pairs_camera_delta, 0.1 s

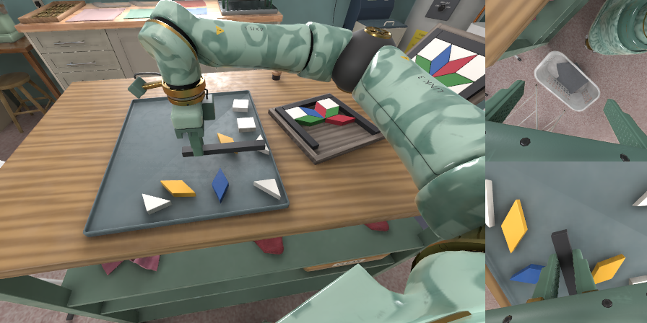R -97 -34 448, 0 66 75, -12 -74 66, 19. L -378 186 140, 0 66 75, 68 55 -49, 110. Base. Head -28 48. Camera 1310, 0 -67 -74

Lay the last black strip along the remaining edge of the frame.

R: position x=+50 y=-10 z=+0 rotation rx=-0.5 ry=-1.6 rz=-2.2 grip=-4 | L: position x=+0 y=+0 z=+0 | base forward=+0 left=+0 turn_left=+0.0
